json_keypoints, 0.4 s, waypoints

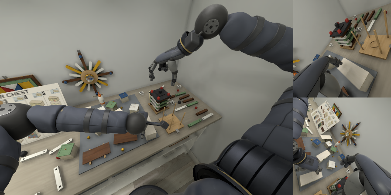R 420 -250 363, 1 0 -100, 82 57 1, 77, tips 15 1 124, 24 92 125, 6 93 126, -10 40 66, -21 39 59. L 401 -151 106, 3 0 -100, -86 51 -3, 96, tips 15 12 123, 23 -105 124, 6 -106 125, -10 -40 66, -21 -39 59. Base. Head -26 42. Camera 126 -37 581, 67 -32 -66, -43 -90 0
{"right": {"points": [419.7, -250.3, 483.2, 380.7, -277.8, 362.9, 460.0, -222.5, 363.4], "thumb": [15.3, 0.7, 124.3], "index": [23.8, 91.9, 125.3], "middle": [6.4, 92.8, 125.5], "ring": [-10.2, 40.0, 65.9], "little": [-21.2, 39.4, 59.1]}, "left": {"points": [397.1, -150.3, 225.9, 350.8, -121.3, 104.3, 450.7, -180.2, 107.6], "thumb": [14.8, 12.4, 122.9], "index": [23.4, -105.4, 123.8], "middle": [6.5, -105.9, 125.2], "ring": [-10.0, -40.4, 65.8], "little": [-21.2, -39.4, 59.3]}, "base": [0.0, 0.0, 0.000], "head": [-0.446, 0.726]}

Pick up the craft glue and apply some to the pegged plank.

{"right": {"points": [419.8, -250.2, 483.1, 380.9, -277.8, 362.8, 460.1, -222.5, 363.4], "thumb": [15.4, 0.8, 124.3], "index": [23.8, 92.1, 125.3], "middle": [6.4, 93.0, 125.5], "ring": [-10.3, 39.9, 65.8], "little": [-21.5, 39.4, 58.4]}, "left": {"points": [415.3, -132.1, 226.4, 371.1, -116.2, 103.7, 467.8, -162.1, 109.7], "thumb": [14.8, 3.4, 123.9], "index": [23.5, -91.4, 124.8], "middle": [6.5, -96.9, 125.2], "ring": [-10.1, -41.1, 65.7], "little": [-20.8, -39.5, 59.0]}}
